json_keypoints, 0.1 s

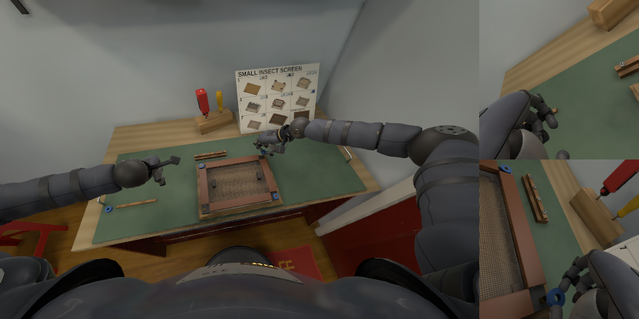R 569 -111 876, 0 0 -100, 56 83 0, 9, tips 18 29 107, 18 63 108, 6 45 63, -10 43 56, -22 42 51. L 423 294 918, 0 0 -100, -92 -40 0, 17, tips 17 -24 106, 17 -69 108, 7 -44 74, -10 -40 66, -21 -39 60. Base. Head 0 55. Camera 123 0 1456, 57 0 -82, 0 -100 0
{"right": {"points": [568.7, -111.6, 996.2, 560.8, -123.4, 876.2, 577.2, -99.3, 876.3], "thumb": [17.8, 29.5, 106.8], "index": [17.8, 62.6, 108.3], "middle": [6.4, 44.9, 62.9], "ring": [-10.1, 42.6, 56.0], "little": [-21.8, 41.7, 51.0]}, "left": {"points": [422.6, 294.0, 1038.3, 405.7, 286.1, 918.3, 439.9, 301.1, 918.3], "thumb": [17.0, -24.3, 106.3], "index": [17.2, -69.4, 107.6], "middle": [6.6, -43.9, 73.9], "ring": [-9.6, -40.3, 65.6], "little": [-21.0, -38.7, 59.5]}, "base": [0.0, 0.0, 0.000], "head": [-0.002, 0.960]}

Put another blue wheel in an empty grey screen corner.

{"right": {"points": [569.1, -112.4, 996.1, 563.7, -120.2, 876.1, 575.0, -103.7, 876.1], "thumb": [17.7, 33.4, 104.7], "index": [19.0, 55.6, 105.3], "middle": [6.4, 44.6, 63.0], "ring": [-10.6, 42.2, 56.5], "little": [-21.3, 41.3, 51.5]}, "left": {"points": [407.8, 344.0, 1042.2, 392.0, 334.0, 922.2, 424.1, 353.4, 922.2], "thumb": [17.0, -24.4, 106.2], "index": [17.1, -69.5, 107.5], "middle": [6.6, -44.0, 73.4], "little": [-20.7, -38.8, 59.7]}}
